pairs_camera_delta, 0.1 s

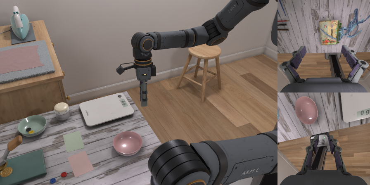R 19 27 1015, 2 90 44, -9 -44 89, 33. L 56 288 487, 1 80 60, -40 -55 74, 106. Camera 782, -1 -80 -60

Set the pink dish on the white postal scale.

R: position x=-37 y=+47 z=+0 rotation rx=-3.9 ry=+6.5 rz=+4.8 | L: position x=+1 y=+0 z=+0 rotation rx=+0.1 ry=+0.0 rz=+0.0
